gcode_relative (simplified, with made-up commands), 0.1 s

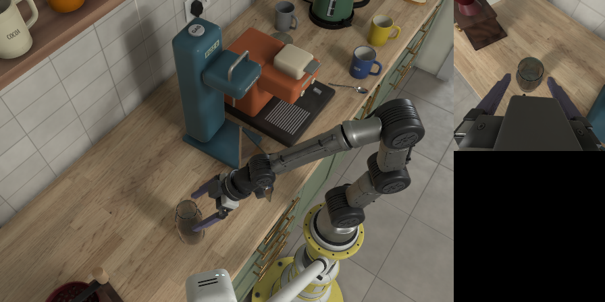R 283 265 149, 48 45 -75, 68 -73 0, 80. Camera -77 564 1109, 36 -42 -83, -78 -63 -1

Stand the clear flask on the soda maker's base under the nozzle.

G91 G1 X4.8 Y5.8 Z-13.1
